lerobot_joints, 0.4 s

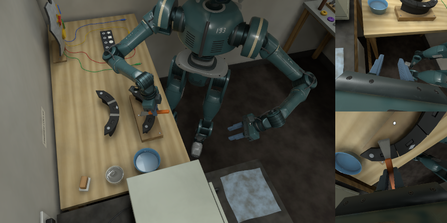R joints 55 36 -52 107 -105 101 142, 432 -123 148, -4 23 -97, -99 -13 1, 15. L joints 12 64 -19 111 -80 66 -56, 411 241 126, 18 -69 -70, -97 -24 -1, 40. Torso joints 476. Base. Camera 1091 90 1139, -56 -13 -82, -31 95 6
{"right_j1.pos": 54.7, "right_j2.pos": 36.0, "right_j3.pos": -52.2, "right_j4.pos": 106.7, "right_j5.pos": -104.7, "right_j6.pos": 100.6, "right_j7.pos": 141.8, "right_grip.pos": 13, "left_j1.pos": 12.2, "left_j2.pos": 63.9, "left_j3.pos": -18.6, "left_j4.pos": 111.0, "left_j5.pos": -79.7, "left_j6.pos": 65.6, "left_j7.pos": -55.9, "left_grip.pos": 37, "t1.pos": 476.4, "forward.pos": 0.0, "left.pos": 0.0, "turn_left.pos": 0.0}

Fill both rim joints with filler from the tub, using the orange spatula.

{"right_j1.pos": 53.6, "right_j2.pos": 36.7, "right_j3.pos": -53.6, "right_j4.pos": 112.6, "right_j5.pos": -103.8, "right_j6.pos": 100.8, "right_j7.pos": 142.7, "right_grip.pos": 0, "left_j1.pos": 12.3, "left_j2.pos": 64.0, "left_j3.pos": -18.6, "left_j4.pos": 111.0, "left_j5.pos": -79.7, "left_j6.pos": 65.6, "left_j7.pos": -55.9, "left_grip.pos": 37, "t1.pos": 476.0, "forward.pos": 0.2, "left.pos": 0.1, "turn_left.pos": 0.0}
